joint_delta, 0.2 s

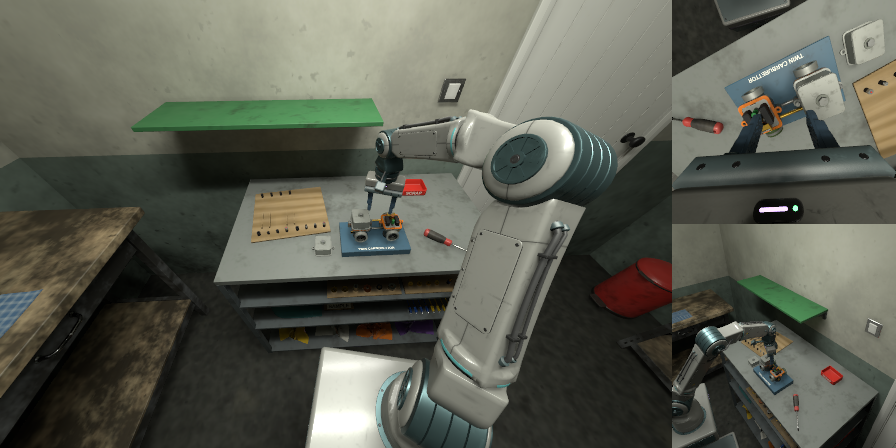R joints 21 30 43 95 -22 64 37, 567 90 177, 0 0 -100, 15 99 0, 58. Torso joints 509. Camera 3 161 671, 69 9 -72, 13 -99 0

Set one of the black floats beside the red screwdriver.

R559525526489471506297500
